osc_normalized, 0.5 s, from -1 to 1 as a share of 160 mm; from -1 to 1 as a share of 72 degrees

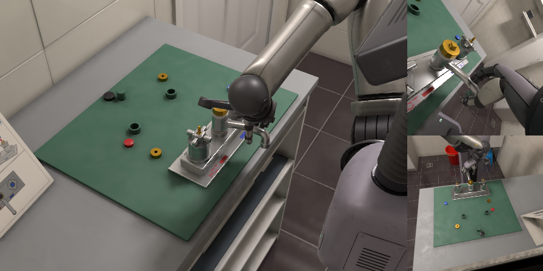R 312 -174 98, 0 0 -100, -9 -100 0, 42, tips 12 11 104, 19 65 105, 5 67 105, -8 34 55. Camera 148 544 815, 26 -66 -71, -93 -37 1

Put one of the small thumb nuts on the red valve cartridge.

[0.373, 0.131, 0.271, 0.002, -0.001, 0.060, -0.04, 0.000, 0.000, 0.000, 0.004, 0.006, 0.000, 0.000, 0.000, 0.000, 0.000, 0.000, 0.000]
